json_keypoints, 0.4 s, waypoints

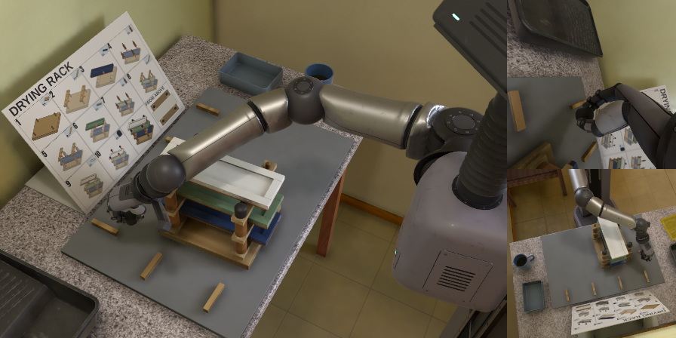R 654 -16 116, 7 -21 -98, 96 29 0, 17, tips 12 23 104, 20 52 105, 6 53 105, -9 34 49. Base. Camera 208 558 1055, 19 -63 -75, -95 -31 1
{"arm": {"points": [645.5, 9.4, 233.4, 635.9, -21.3, 116.3, 671.4, -10.5, 116.5], "thumb": [12.5, 22.8, 104.1], "index": [20.3, 51.9, 105.2], "middle": [5.8, 53.4, 105.1], "ring": [-8.7, 34.3, 49.3]}, "base": [0.0, 0.0, 0.000]}

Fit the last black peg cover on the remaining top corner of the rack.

{"arm": {"points": [610.2, -14.7, 333.5, 605.7, -43.8, 216.7, 627.1, -39.6, 216.8], "thumb": [15.5, 46.9, 96.1], "index": [18.2, 41.4, 101.6], "middle": [4.7, 41.9, 100.5], "ring": [-8.7, 35.0, 47.6]}, "base": [0.2, 0.0, 0.000]}
